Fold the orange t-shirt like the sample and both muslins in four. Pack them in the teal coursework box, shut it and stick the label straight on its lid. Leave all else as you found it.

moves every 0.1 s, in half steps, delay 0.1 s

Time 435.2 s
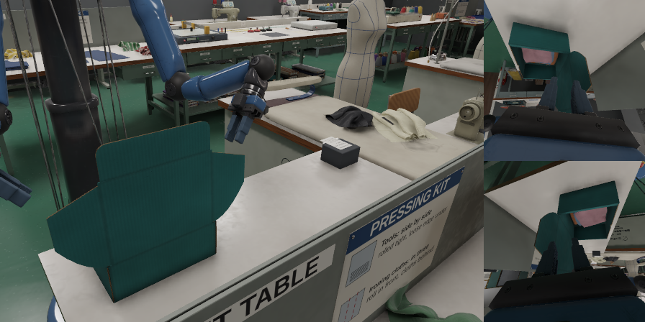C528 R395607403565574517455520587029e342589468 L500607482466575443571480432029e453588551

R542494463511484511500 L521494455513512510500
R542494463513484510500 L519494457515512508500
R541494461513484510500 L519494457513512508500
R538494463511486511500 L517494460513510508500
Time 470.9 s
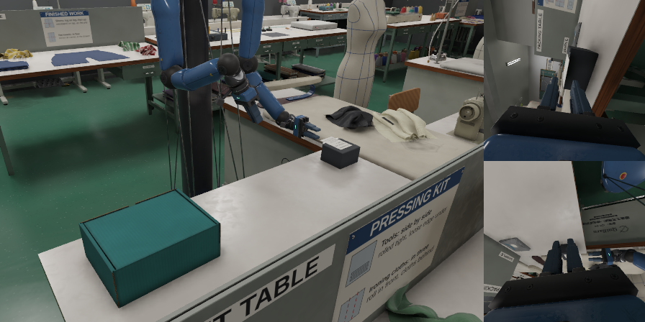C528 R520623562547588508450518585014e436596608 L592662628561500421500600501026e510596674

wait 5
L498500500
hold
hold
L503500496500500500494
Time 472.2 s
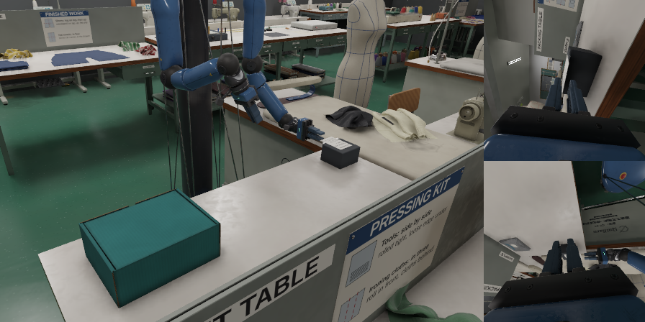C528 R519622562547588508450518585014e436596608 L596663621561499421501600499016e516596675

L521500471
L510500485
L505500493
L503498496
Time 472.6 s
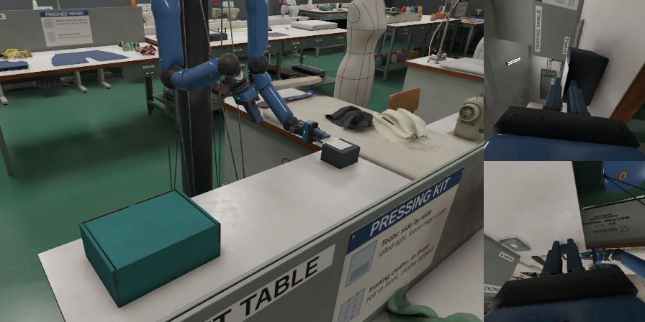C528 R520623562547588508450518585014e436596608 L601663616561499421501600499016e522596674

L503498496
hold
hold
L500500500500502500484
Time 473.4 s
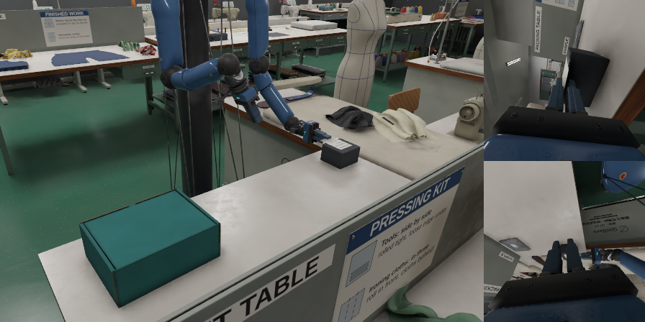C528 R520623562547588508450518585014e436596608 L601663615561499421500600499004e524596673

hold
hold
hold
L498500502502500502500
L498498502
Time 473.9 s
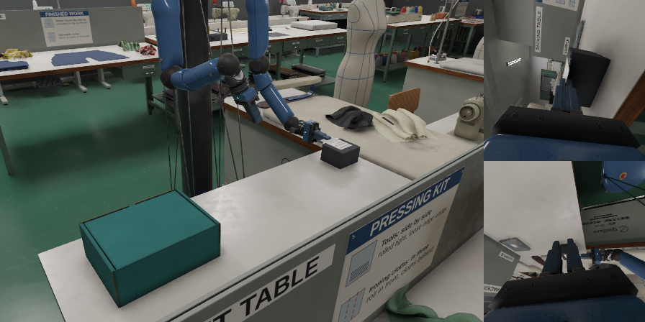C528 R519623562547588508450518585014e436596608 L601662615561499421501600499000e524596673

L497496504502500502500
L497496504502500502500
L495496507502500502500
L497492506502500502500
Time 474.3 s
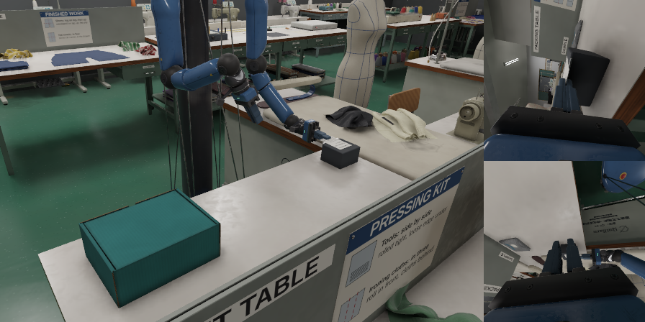C528 R520623562547588508450518585014e436596608 L601662615561501421499600501000e520596674

L497492504
L496494502502498502500
L498494502502500502500
L499494504502500502500
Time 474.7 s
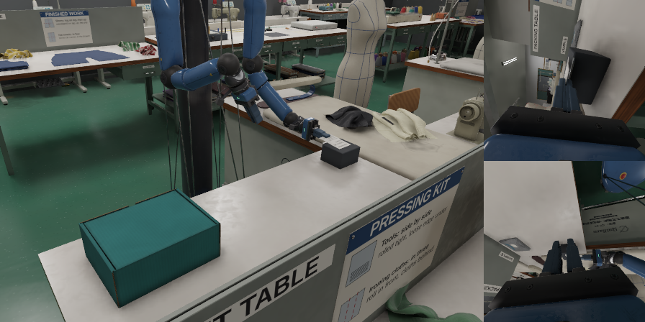C528 R520623562547588508450518585014e436596608 L600661616561504421498600503000e516596675

hold
hold
hold
L500482498
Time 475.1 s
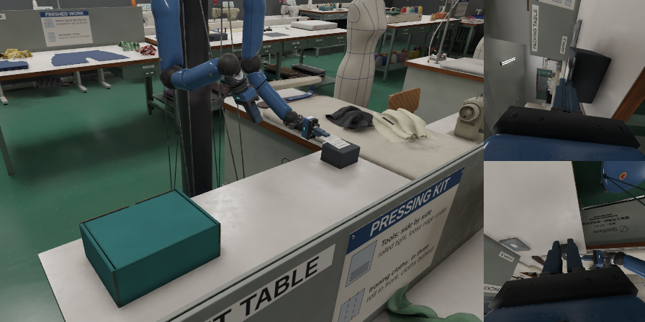C528 R519622562547588508450518585014e436596608 L600660617561504421497600503000e514596676

L503464494
L507454479
L511446460498500498500
L505440441496500497500
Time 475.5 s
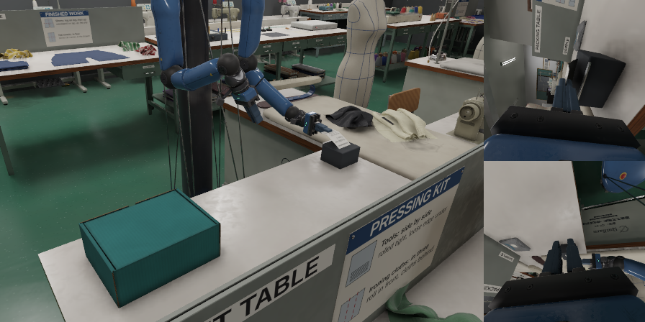C528 R520623562547588508450518585014e436596608 L601652614561504421497600503000e510595677

L499438428496500497500
L486444419496500497500
L473452417496500497500
L460464422
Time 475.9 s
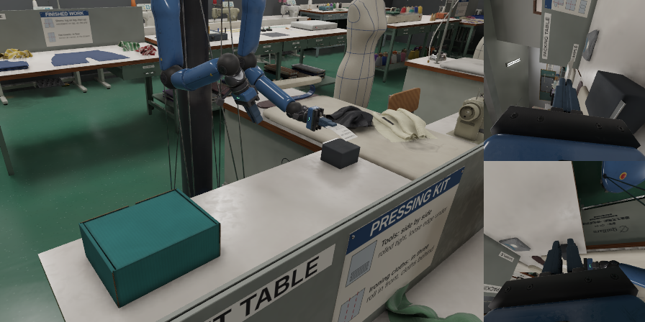C528 R520623562547588508450518585014e436596608 L600639597561500421500600500000e509595682

L453474429
L444484438
L443490445
L460496467
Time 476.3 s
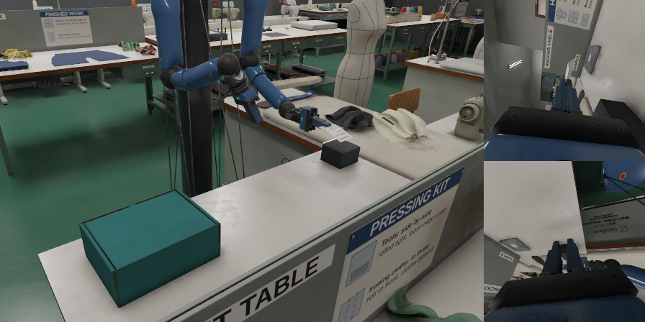C528 R519623562547588508450518585014e436596608 L589635582561500421500600500000e512595685

hold
L498500500
hold
hold
B500497500
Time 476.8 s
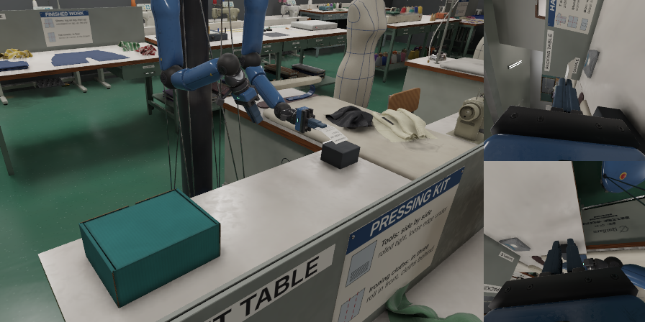C528 R520623562547588508450518585014e436596608 L585634579561499421501600500000e514595686

B501492500
B502486500
B503479500
B504473500
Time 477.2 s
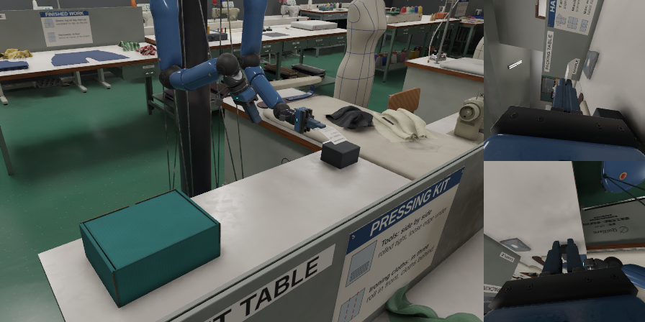C528 R518622560546588508450518585014e434596606 L584634578561499421500600499000e512595683

B505467500
B506462501
B506457501
B507453501
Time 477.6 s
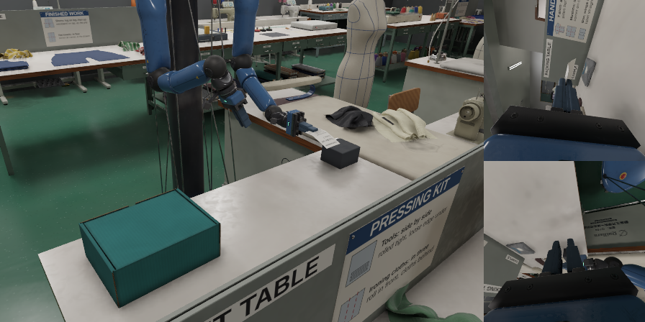C528 R507623550547588508450518585014e424596596 L573634567561499421500600499000e502595674

B507449500
B508445500
B508442500
B509439501
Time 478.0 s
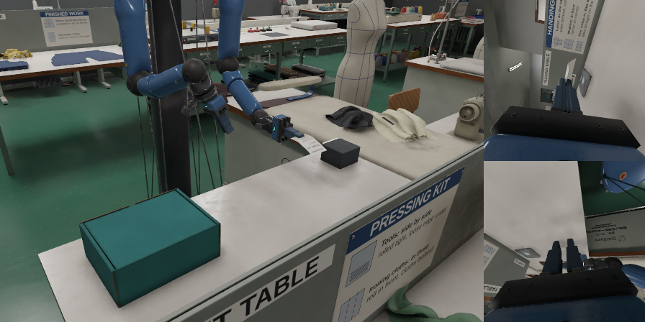C528 R491622534547588508450518585014e408596580 L557634552561499421500600499000e485595658

B509436501
B510435501
B510435500
B509435500
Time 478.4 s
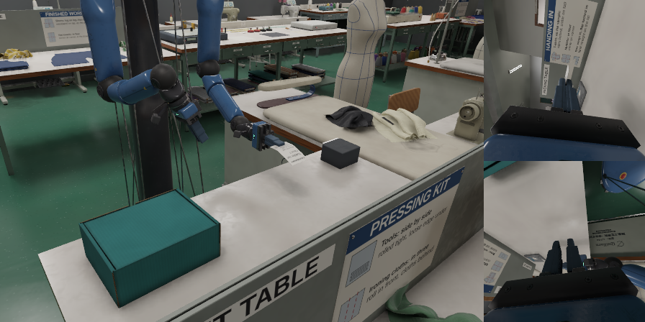C528 R471623515547588509450518585014e388596560 L537634532562499421501600499000e465595638

B509434501
B509435501
B509437501
B509440500
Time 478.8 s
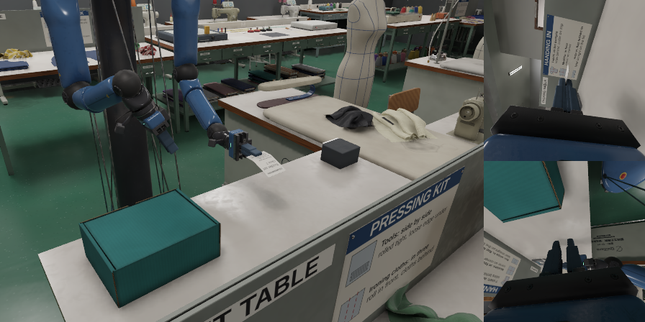C528 R451623494547588509450518584014e367596540 L516634512562499421501600499000e444595618

B509443500
B508446501
B507449501
L502500502 B507454500
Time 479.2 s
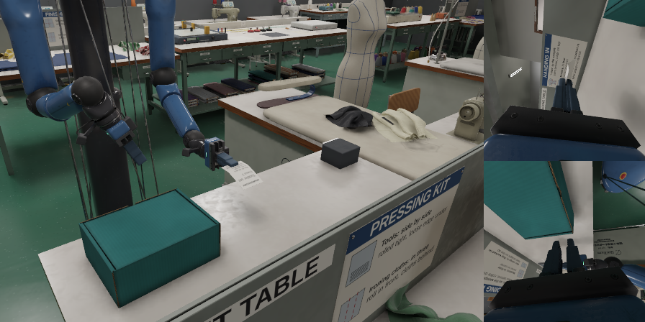C528 R432623476547588509450518584014e349596522 L498634494562499421501600500000e426595600

B506459500
B505464501
B504469501
B504475500
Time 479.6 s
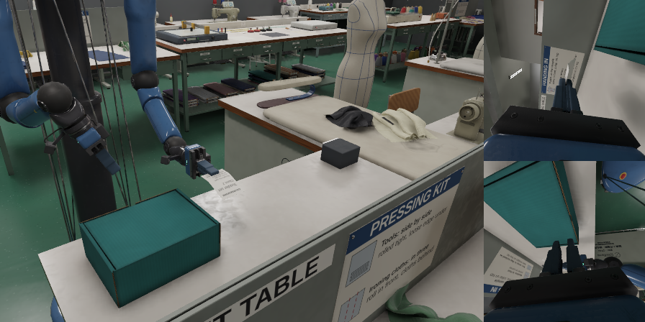C528 R419623462547588509449518584014e335596508 L485634480562499422501600500000e412595586

B503481500
B502487500
hold
hold
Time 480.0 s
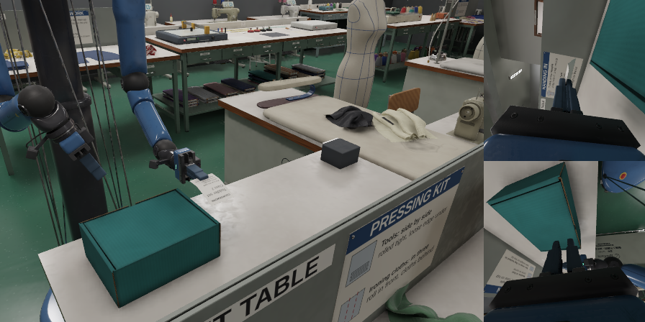C528 R413623456547588509449518584014e329596502 L478634474562499422501600500000e406595580

hold
hold
hold
hold
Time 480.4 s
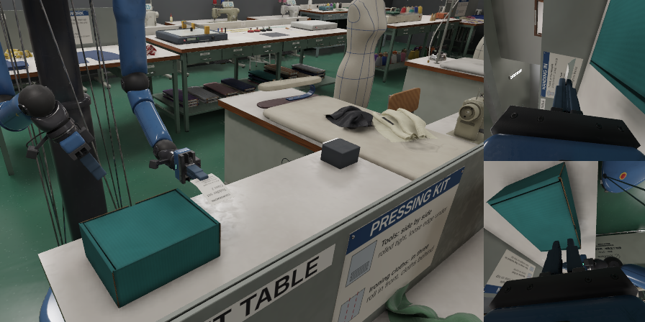C528 R413622457546588509449518584014e329596502 L479634475562499422500600499000e406595580

hold
hold
hold
hold
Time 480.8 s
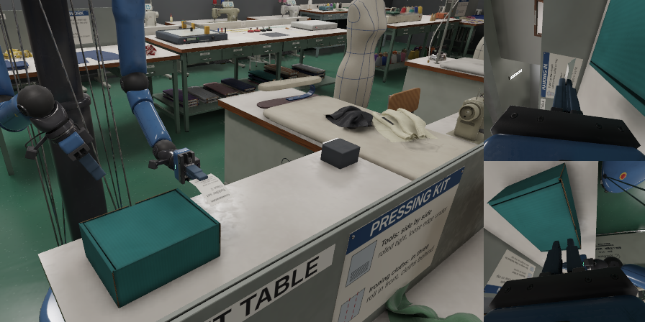C528 R413623456547588509449518584014e329596502 L478634474562499422501600500000e406595580

hold
hold
R511500489502514504500 L485500494
R522500479505526507503 L470500490502500502500
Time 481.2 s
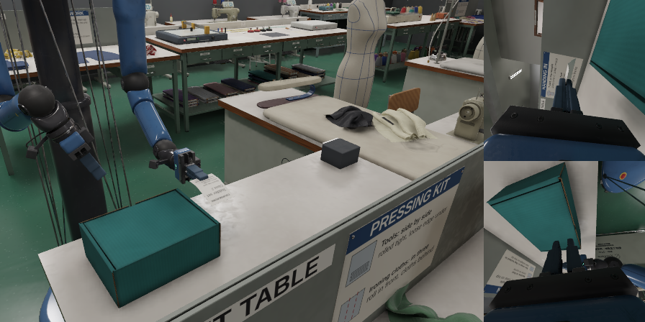C528 R413622456547588509449518584014e329596502 L479634474562499422500600499000e406595580

R526500479507530509500 L466502488
R526502479507532511500 L466502488502500502500
R525502477505532511500 L467500490502500502500
R526500479505532509500 L466500488502500504500
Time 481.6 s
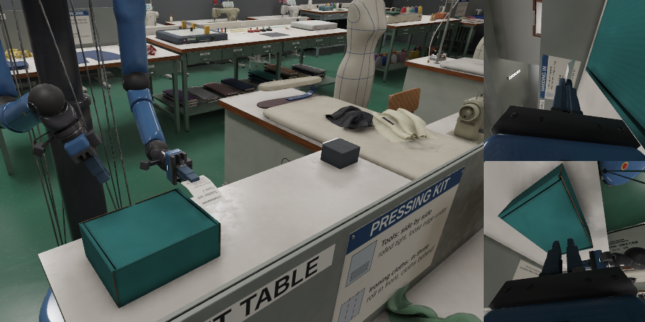C528 R418623452542591503468511594017e335596497 L472635472562501422499600501000e407595582

R524500479505532509500 L466500488502500502500
R523500477505530509503 L466500488502500502500
R523500477507530509500 L466500488502500502500
R524502479507532511500 L466500488502500502500
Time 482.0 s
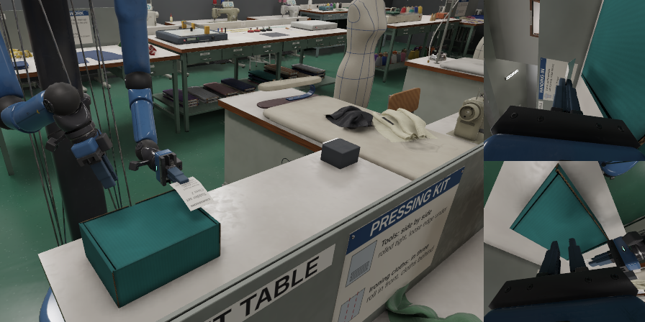C528 R423623447535594498491506599020e342594493 L464635470562504422497600503000e409595583

R528506484505532511500 L468502486502500502500
R531510488505530509500 L471504481
R529510488505530509500 L471504479
R529510490505532509503 L471504481502500502500
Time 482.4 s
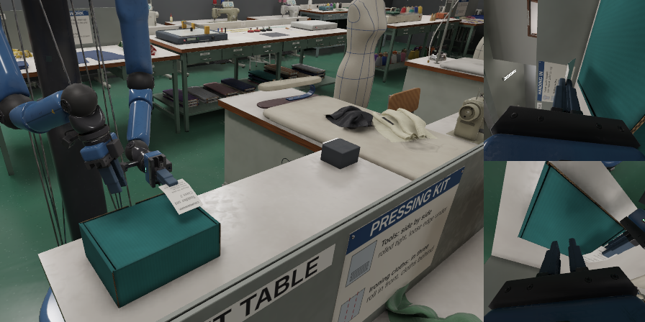C528 R429625443526596495515501599020e350592488 L457635466563506422496600504000e411595582

R529512490507532509500 L471504481
R529512490507530509505 L471504481
R531510490505530509500 L471506481502502502500
R531510490505532509506 L473506481
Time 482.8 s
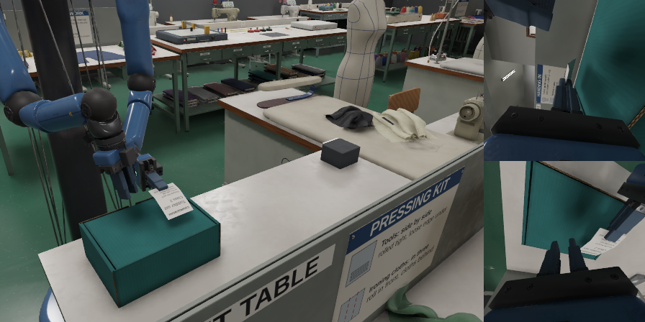C528 R436627441518598495538498593020e359588484 L451636462563507422496600505000e413596579

R529510490505532509500 L473504481
R529514492505530509507 L471506481
R532526496507530509500 L473510481
R534538500507532509500 L475514481502500502500
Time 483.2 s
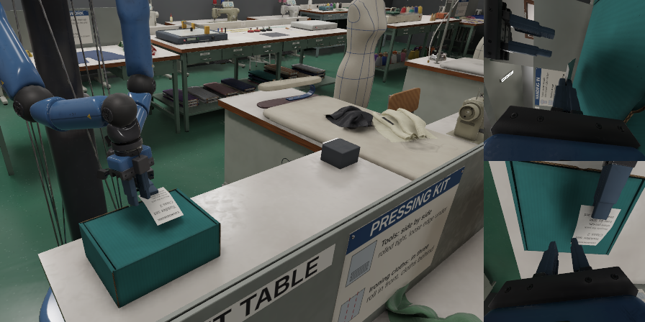C528 R443630439509599496559498581027e368582480 L445638458562508422495600506000e413596574

R536542501505532509500 L476518483
R535540504505528509500 L478516485500500500500
R521524503505516505500 L487510492
R506508501502506502500 L496502497
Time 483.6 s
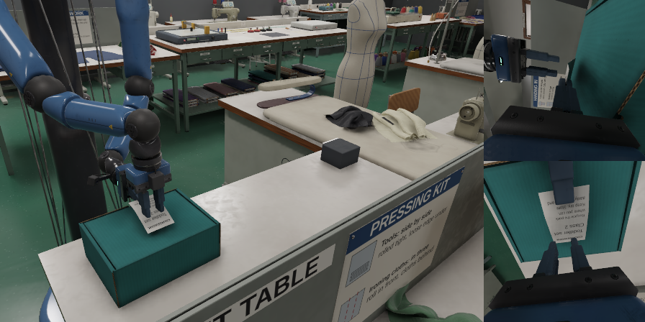C528 R450639439501600499576500565027e379574476 L440641454562509422494600507000e413596568

hold
hold
hold
L500500500
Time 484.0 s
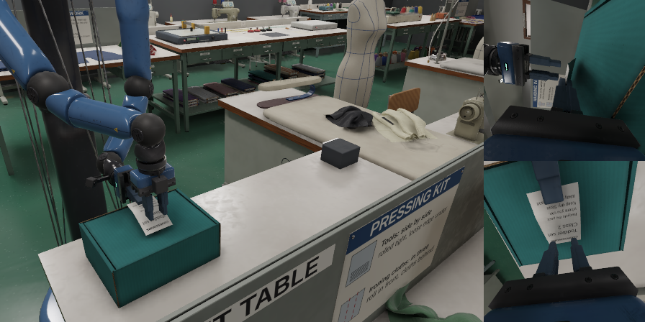C528 R451640439500600500578500563027e381572476 L439642454562509422494600507000e413596568

R500500500
R498500502 L502500502
L500500502
hold
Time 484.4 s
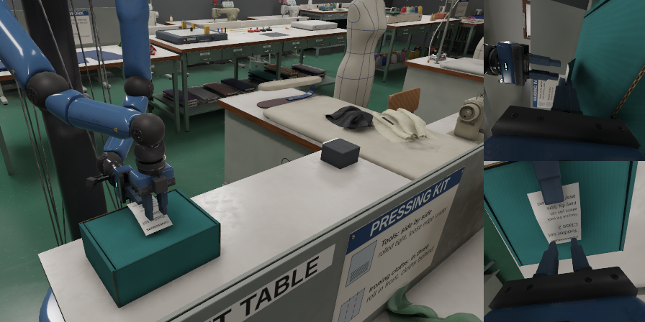C528 R451640439500600500578500563027e381573476 L439642454562509422494600507000e413596568

R500498500
hold
R500506500 L500506500
R499518504 L500516500
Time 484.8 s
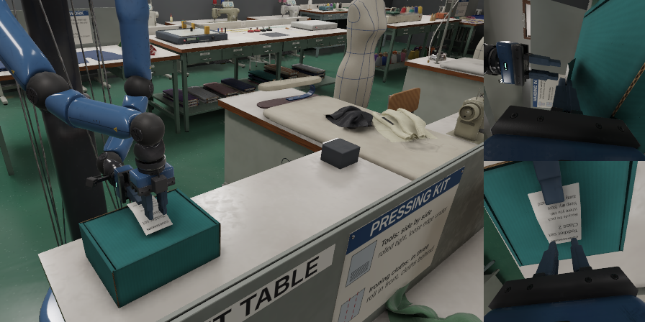C528 R451640439500600500578500563027e381573476 L439642454562509422494600507000e413596568

R499524504 L500522500
R499526504 L500520500
R500526502 L500514500
R500524502 L500512500
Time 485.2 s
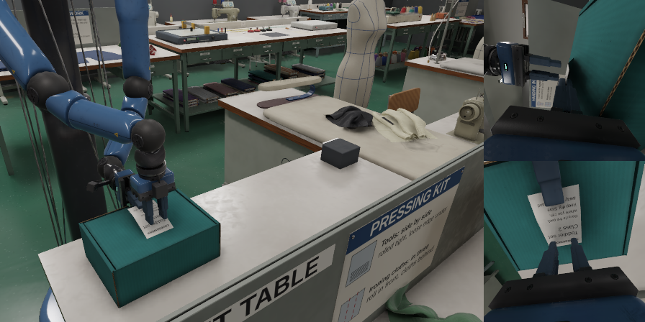C528 R451645440500600500578500563027e381572476 L439646454562509422495600507000e412596565

R500522500 L498508502
R500522500
R498522500
R498518500 L500500500
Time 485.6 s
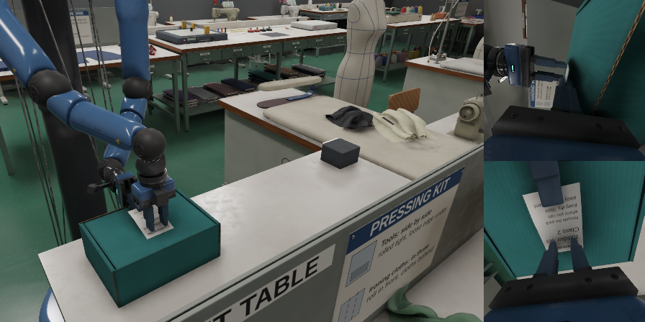C528 R451650440500600500578500563027e382571475 L439648454562509422494600507000e412596564

R500514500
R500510500
R500510500
hold
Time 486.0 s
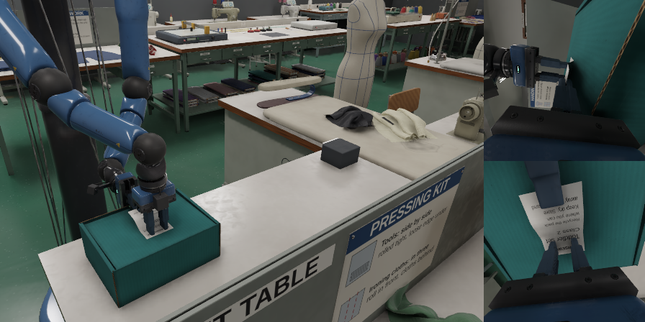C528 R451653440500600500578500563027e383570475 L439648454562509422494600507000e412596564

hold
L500496500505500505514
L500494500511500509500
hold
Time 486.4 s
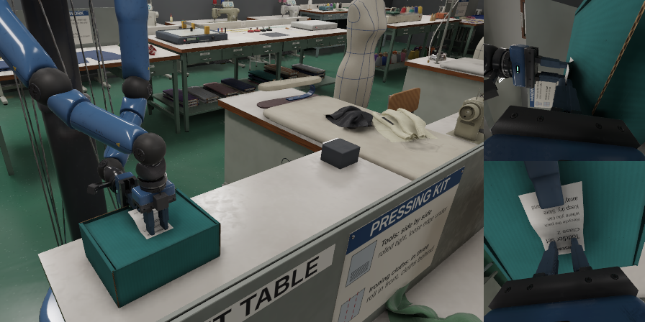C528 R451653440500600500578500563027e383570475 L439648454562511422493599509000e412596565

L500498502502500502511
L500498500
L500496500500500500506
L496496502
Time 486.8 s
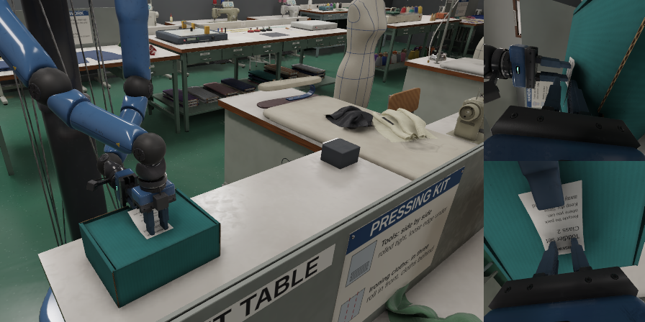C528 R451653440500600500578500563027e383570475 L439647454562515423490599512018e413596567

L493496509
L492496513
L490496515
L486498516
